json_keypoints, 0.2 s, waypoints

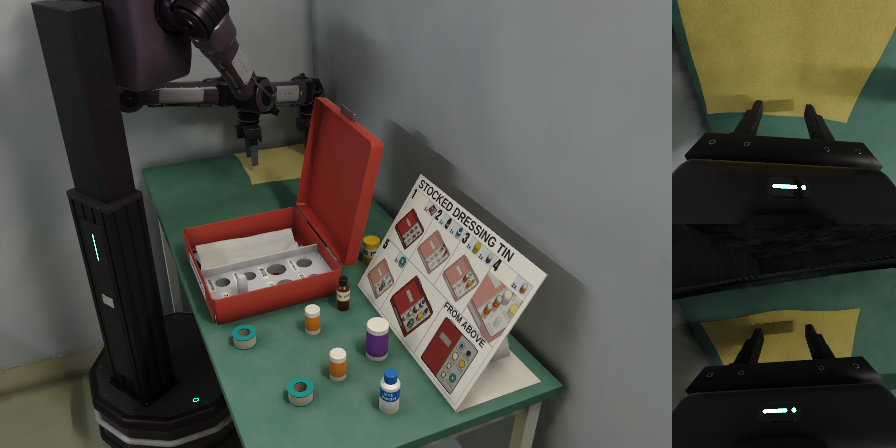R 590 -127 35, 0 0 -100, -56 -83 0, 60. L 426 -13 37, 0 0 -100, -56 -83 0, 60. Base. Camera -915 -1291 868, 70 50 -51, 58 -82 0
{"right": {"points": [589.9, -126.4, 154.9, 612.1, -93.4, 34.7, 567.5, -159.9, 35.0]}, "left": {"points": [425.7, -12.5, 157.1, 403.4, -46.0, 37.2, 448.1, 20.3, 37.0]}, "base": [0.0, 0.0, 0.000]}

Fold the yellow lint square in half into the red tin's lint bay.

{"right": {"points": [590.2, -126.2, 150.6, 612.2, -93.3, 30.4, 567.5, -159.8, 30.8]}, "left": {"points": [425.6, -12.6, 153.3, 403.1, -46.1, 33.5, 447.8, 20.2, 33.2]}, "base": [-0.3, -0.1, 0.000]}
